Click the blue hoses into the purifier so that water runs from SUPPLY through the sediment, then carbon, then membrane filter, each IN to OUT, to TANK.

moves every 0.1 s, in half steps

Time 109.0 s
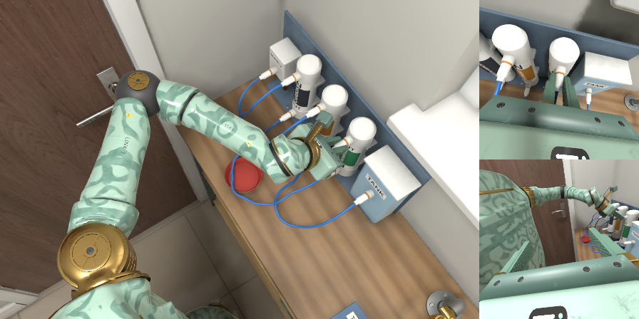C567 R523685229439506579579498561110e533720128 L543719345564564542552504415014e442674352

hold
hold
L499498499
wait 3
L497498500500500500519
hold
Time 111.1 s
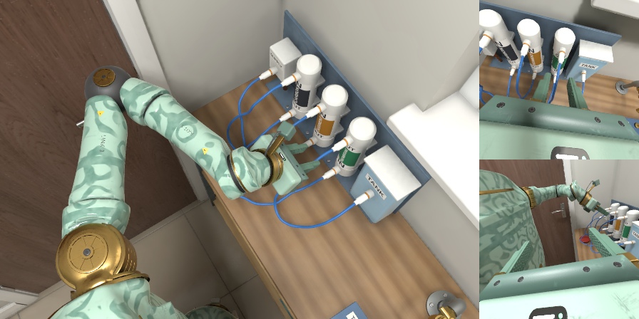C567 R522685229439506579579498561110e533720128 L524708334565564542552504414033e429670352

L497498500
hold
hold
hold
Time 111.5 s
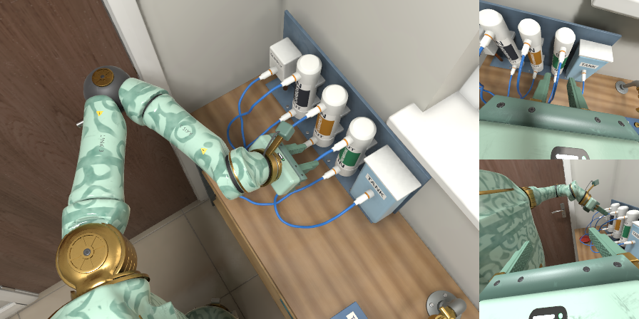C567 R522685229439506579579498561110e533720128 L524708334564564542552504415033e429670352

hold
hold
hold
hold
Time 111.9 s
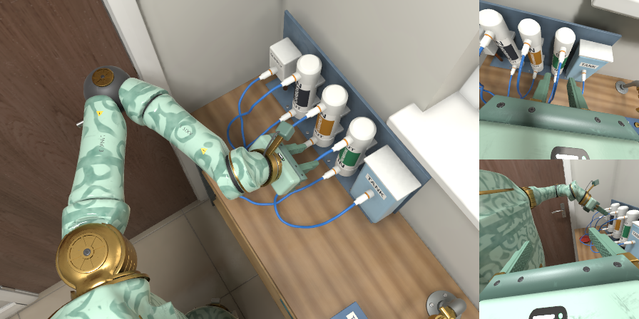C567 R522685229439506579579498561110e533720128 L524708334564564542552504415033e429670352

done
